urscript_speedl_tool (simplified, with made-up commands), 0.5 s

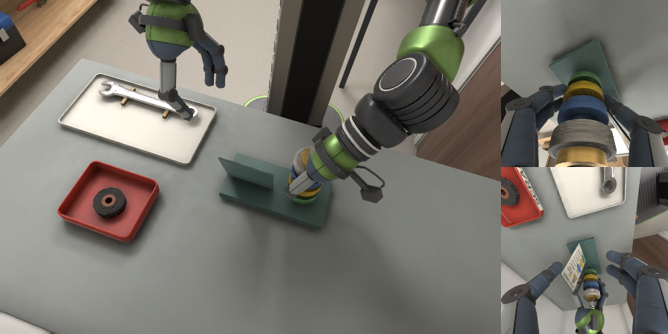R -58 412 391, 26 96 -14, 48 0 88, 63, tips 0 -41 146, 12 40 146, -12 39 146. L 126 516 298, -16 97 20, -77 0 -64, 49, tips 0 34 146, 12 -33 146, -12 -33 146. Base. Camera 596, 5 85 53, 100 -5 0

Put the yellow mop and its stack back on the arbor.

right: speedl(in_tool([0.000, 0.000, 0.000, 0.00, 0.00, 0.00]), a=5)
right: rq_move(126)
right: set_thumb([0.000, 0.000, 0.000])
right: set_index([0.000, 0.000, 0.000])
right: set_middle([0.000, 0.000, 0.000])
left: speedl(in_tool([0.000, 0.000, 0.000, 0.00, 0.00, 0.00]), a=5)
left: rq_move(131)
left: set_thumb([0.000, 0.038, 0.005])
left: set_index([0.000, -0.029, 0.003])
left: set_middle([0.000, -0.031, 0.003])
set_base([0.000, 0.000, 0.000])
